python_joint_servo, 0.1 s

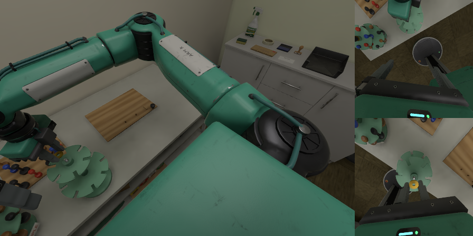R joints 98 11 -95 99 97 -85 40, 504 65 279, 1 0 -100, 74 -67 1, 25. L joints 108 38 -73 134 -60 100 -118, 336 124 430, 0 0 -100, -61 -79 0, 110. Torso joints 702. Base. Camera 109 -53 687, 44 -45 -78, -71 -70 0
right.servo_j([1.717, 0.185, -1.661, 1.727, 1.692, -1.485, 0.692])
right.gripper.move(0.025)
left.servo_j([1.882, 0.671, -1.268, 2.335, -1.049, 1.739, -2.052])
left.gripper.move(0.110)
torso.move(0.702)
base.move(0.000, 0.000, 0.000)

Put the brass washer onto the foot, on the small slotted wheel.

right.servo_j([1.707, 0.184, -1.667, 1.730, 1.682, -1.477, 0.695])
right.gripper.move(0.019)
